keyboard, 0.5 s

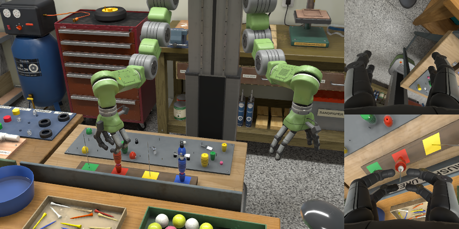R -227 735 1042, 0 100 0, 81 0 -59, 21, tips 18 -20 131, 18 17 130, -18 15 130, -18 -15 130. L 392 709 985, 1 100 0, -95 1 -31, 126, tips 18 74 147, 18 -74 147, -18 -74 147, -18 74 147. Base. Camera 871, -1 50 87, 100 2 0

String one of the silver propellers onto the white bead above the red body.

R> d42 r43 w47 q13 thumb 1 1 0 middle 0 1 0 ring 0 -1 0
